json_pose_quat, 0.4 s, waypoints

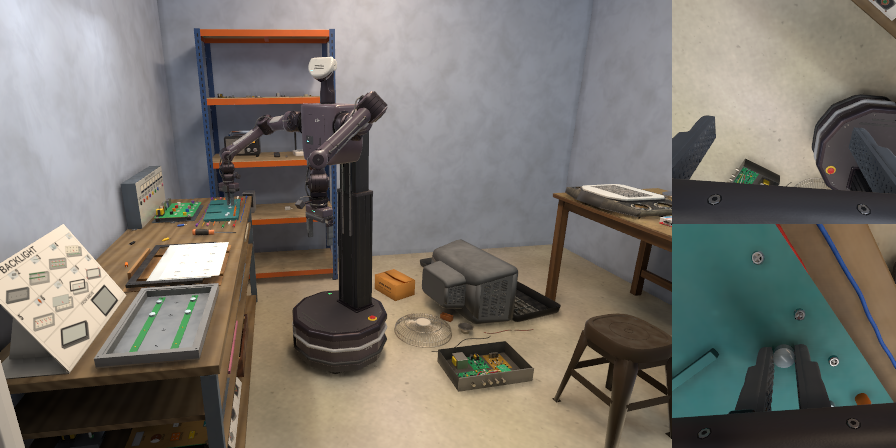R 302 -639 791, 0 0 -100, -52 86 0, 17. L 439 455 897, 0 0 -100, 0 -100 0, 110. Base. Camera 1308 1690 1418, -58 -76 -30, -79 61 -1
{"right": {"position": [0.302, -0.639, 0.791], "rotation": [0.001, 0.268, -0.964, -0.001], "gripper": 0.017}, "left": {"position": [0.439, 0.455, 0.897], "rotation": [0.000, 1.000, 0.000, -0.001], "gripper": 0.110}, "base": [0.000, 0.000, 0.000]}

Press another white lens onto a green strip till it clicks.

{"right": {"position": [0.304, -0.647, 0.821], "rotation": [0.002, 0.301, -0.954, -0.001], "gripper": 0.008}, "left": {"rotation": [0.001, 1.000, 0.000, -0.001]}}
